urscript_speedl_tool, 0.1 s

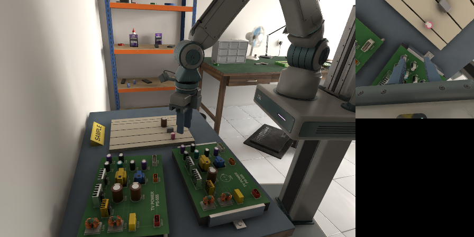R 33 319 573, 0 100 0, 51 0 86, 36. Camera 423, 2 45 89, 100 -4 0

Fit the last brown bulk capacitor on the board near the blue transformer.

speedl(in_tool([0.177, 0.164, 0.002, 0.00, -0.01, -0.97]), a=5)
rq_move(171)
